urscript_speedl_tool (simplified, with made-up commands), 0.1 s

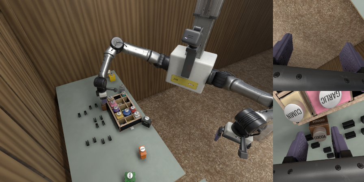R -257 842 770, 0 100 0, 26 0 -97, 48. L 430 627 306, 0 100 0, -86 0 52, 94. Camera 961, 0 70 72, 100 0 0

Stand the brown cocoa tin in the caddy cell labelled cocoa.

right: speedl(in_tool([-0.047, 0.003, 0.077, 0.00, 0.00, -0.13]), a=5)
right: rq_move(125)
left: speedl(in_tool([0.000, 0.000, 0.000, 0.00, 0.00, 0.00]), a=5)
left: rq_move(0)
